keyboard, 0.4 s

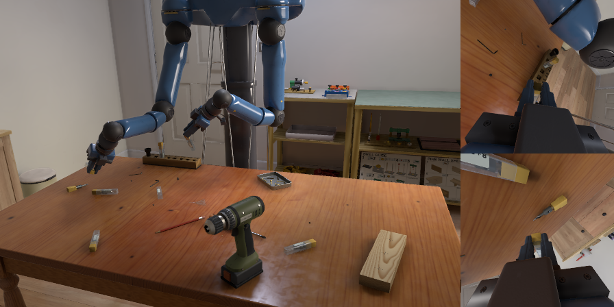R -574 546 1453, -56 77 30, -78 -37 -50, 17. L -195 436 1566, -69 66 30, -1 -42 91, 16. Base. Camera 1367, -1 32 95, 100 3 0

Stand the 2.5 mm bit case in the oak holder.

R> x4 L> d16 f21 w38 k18 e15 j5 x16
